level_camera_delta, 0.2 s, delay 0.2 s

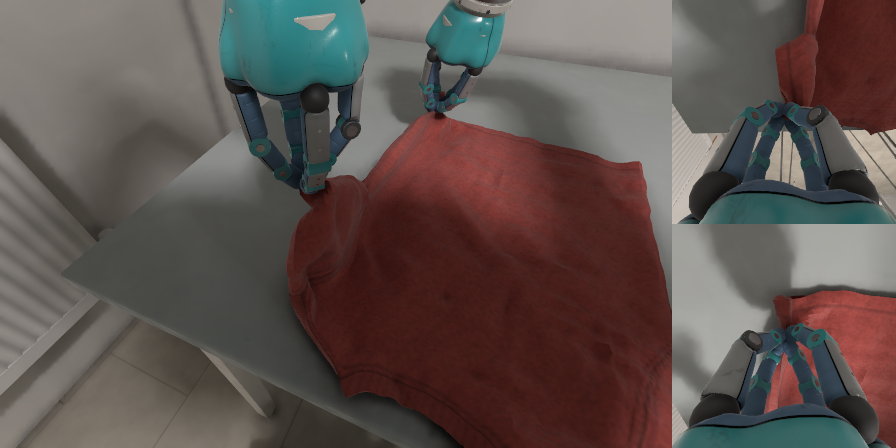R 143 206 417, -7 97 22, 34 23 -91, 0, tips 0 -6 124, 9 0 124, 0 4 122, -5 0 125. L -24 152 194, -1 100 1, 94 1 34, 1, tips 0 8 124, 8 0 125, 0 -6 125, -9 0 124. Base. Head 0 48. Camera 258, 0 74 67, 100 0 0

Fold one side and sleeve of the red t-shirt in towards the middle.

R513497494508499509500t500529476i462500464m500466467r537500461 L534485486502500505499t500470476i460500460m500539460r539500463 B500500500 E500500
